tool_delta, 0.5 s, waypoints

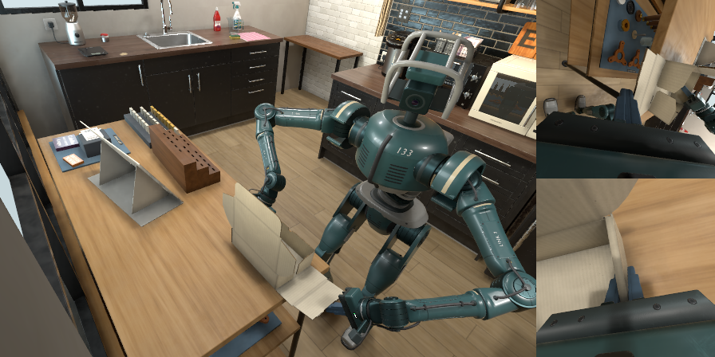R -14 848 813, -42 84 -35, -64 1 77, 9. L 247 854 517, -56 70 45, -45 -71 54, 0. Base. Camera 875, 4 60 80, 100 -7 0

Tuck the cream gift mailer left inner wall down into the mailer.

R497502507500503500499 L503565494490482499501 B500500500
